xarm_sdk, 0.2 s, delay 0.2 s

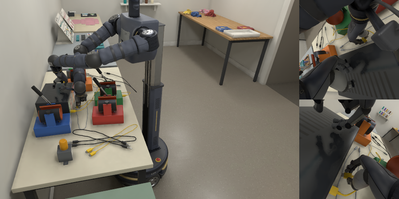R 463 -52 844, 17 -2 -98, -39 -92 -5, 10, tips 5 36 122, 23 59 125, 6 63 126, -10 43 56, -22 42 51. L 560 -147 965, 50 -29 -82, 87 15 47, 28, tips 15 -25 124, 24 -68 126, 6 -68 125, -10 -40 66, -22 -39 60. Base. Camera 737 1316 1711, -45 -72 -52, -86 51 4
right.set_servo_cartesian([463.1, -51.8, 844.2, -177.0, -9.6, -23.3])
right.set_gripper_position(89)
right.move_thumb(5.0, 35.9, 122.4)
right.move_index(23.3, 58.5, 125.0)
right.move_middle(6.1, 63.5, 126.2)
right.move_ring(-9.8, 42.8, 55.7)
right.move_little(-21.8, 41.9, 50.6)
left.set_servo_cartesian([560.0, -146.5, 964.9, 150.0, 19.2, 89.0])
left.set_gripper_position(246)
left.move_thumb(14.8, -25.5, 124.5)
left.move_index(24.0, -68.4, 125.7)
left.move_middle(6.1, -68.1, 125.1)
left.move_ring(-9.8, -40.4, 65.8)
left.move_little(-21.6, -39.4, 59.8)
base.move(0.0, 0.0, 0.0)

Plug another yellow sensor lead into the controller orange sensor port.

right.set_servo_cartesian([441.1, -76.4, 836.8, -178.3, -7.7, -15.6])
right.set_gripper_position(2)
right.move_thumb(12.5, 64.5, 110.2)
right.move_index(21.4, 44.9, 119.3)
right.move_middle(5.0, 44.9, 117.5)
right.move_ring(-9.9, 43.0, 55.4)
right.move_little(-21.4, 41.5, 51.4)
left.set_servo_cartesian([559.8, -146.6, 964.7, 150.0, 19.2, 89.0])
left.set_gripper_position(248)
left.move_index(23.9, -68.2, 125.7)
left.move_middle(6.0, -68.7, 125.7)
left.move_ring(-9.7, -40.5, 65.7)
left.move_little(-21.4, -39.4, 60.2)
